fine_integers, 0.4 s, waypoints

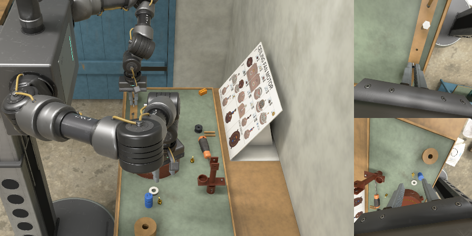R 435 -254 209, 0 0 -100, -86 -50 0, 46. L 318 272 47, 0 0 -100, -100 -1 0, 8. Base. Camera 405 -1148 1294, 5 73 -69, 100 -4 4
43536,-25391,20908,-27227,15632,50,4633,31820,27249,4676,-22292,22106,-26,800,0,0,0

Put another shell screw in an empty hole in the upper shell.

43532,-25410,20906,-27225,15631,49,4633,34962,23177,11200,-20111,24162,-60,568,1,0,0
